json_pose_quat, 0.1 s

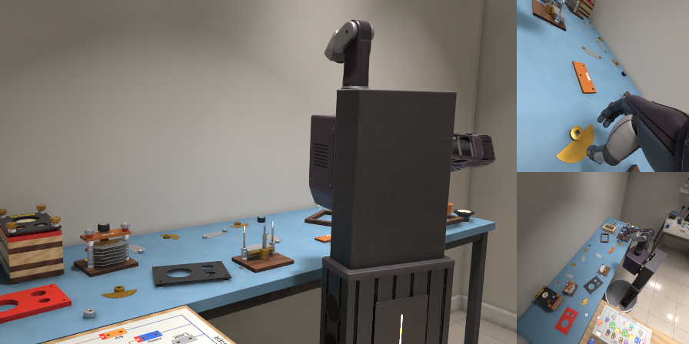R 423 -362 55, 0 0 -100, 62 78 0, 37, tips 13 14 104, 19 64 105, 5 64 105, -8 34 55, -18 33 50. Base. Camera -908 605 455, 92 -36 -15, -36 -93 1
{"arm": {"position": [0.423, -0.362, 0.055], "rotation": [0.000, 0.329, 0.944, -0.001], "gripper": 0.037, "thumb": [0.013, 0.014, 0.104], "index": [0.019, 0.064, 0.105], "middle": [0.005, 0.064, 0.105], "ring": [-0.008, 0.034, 0.055], "little": [-0.018, 0.033, 0.050]}, "base": [0.000, 0.000, 0.000]}

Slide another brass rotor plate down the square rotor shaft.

{"arm": {"position": [0.412, -0.353, 0.036], "middle": [0.005, 0.064, 0.106]}}
